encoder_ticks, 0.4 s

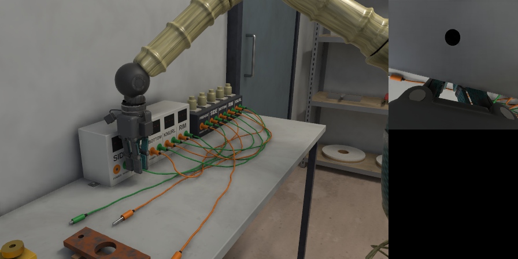R joints 125 3 36 86 -41 -52 64, 807 44 56, 2 -1 -100, -28 -96 0, 11. Torso joints 540. Camera 423 799 433, 26 -91 -32, -96 -28 -1
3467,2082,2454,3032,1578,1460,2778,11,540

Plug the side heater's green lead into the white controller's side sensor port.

3459,2083,2453,3015,1581,1454,2769,0,540
